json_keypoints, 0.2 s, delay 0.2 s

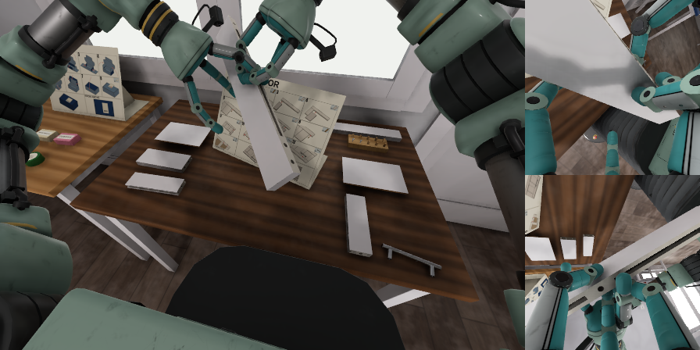R 465 125 368, -35 48 -80, -87 14 46, 21, tips 0 -23 148, -7 14 138, -16 0 144. L 464 159 332, 10 -67 -74, -5 -74 67, 126, tips 0 72 146, 61 -36 147, -62 -36 147. Base. Head 13 48. Camera 103 20 530, 65 15 -75, 23 -97 0
{"right": {"points": [506.4, 67.3, 464.3, 482.4, 122.2, 358.3, 447.0, 128.1, 377.1], "thumb": [0.0, -23.2, 147.5], "index": [-7.4, 13.9, 137.7], "middle": [-15.9, 0.1, 143.9]}, "left": {"points": [451.4, 239.4, 420.2, 460.3, 104.7, 380.9, 467.0, 213.3, 282.9], "thumb": [0.0, 71.6, 146.5], "index": [61.4, -35.6, 146.9], "middle": [-61.6, -35.5, 146.8]}, "base": [0.0, 0.0, 0.000], "head": [0.231, 0.838]}

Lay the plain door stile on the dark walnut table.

{"right": {"points": [509.4, 63.8, 455.8, 470.5, 121.1, 357.0, 451.7, 128.3, 371.7], "thumb": [1.0, 3.3, 133.8], "index": [-10.0, 10.4, 135.7], "middle": [5.6, -19.9, 123.9]}, "left": {"points": [450.1, 238.5, 420.4, 458.5, 103.5, 381.1, 466.6, 213.2, 282.8], "thumb": [0.0, 72.4, 145.6], "index": [61.6, -36.2, 146.7], "middle": [-62.0, -35.6, 146.8]}, "base": [0.1, 0.1, 0.000]}
